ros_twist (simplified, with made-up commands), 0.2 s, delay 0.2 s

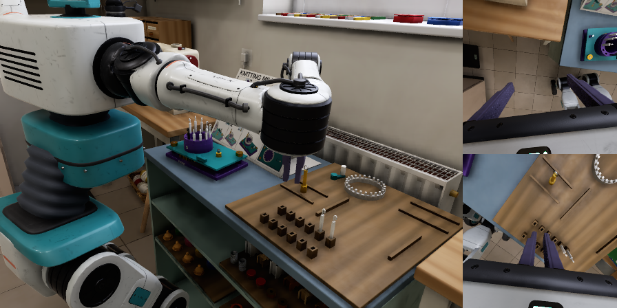R 314 -422 849, 1 1 -100, 29 -96 -1, 16. L 399 324 1007, 0 0 -100, 0 -100 0, 128. Base. Camera -358 -750 1236, 73 55 -41, 61 -79 1

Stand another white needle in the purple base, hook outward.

right_twist: {linear: {x: -0.054, y: -0.182, z: -0.022}, angular: {x: 0.01, y: 0.00, z: -1.07}}
right_gripper: {position: 0.016}
left_twist: {linear: {x: 0.000, y: 0.000, z: 0.000}, angular: {x: 0.00, y: 0.00, z: 0.00}}
left_gripper: {position: 0.128}
cmd_vel: {linear: {x: 0.000, y: 0.000}, angular: {z: 0.00}}
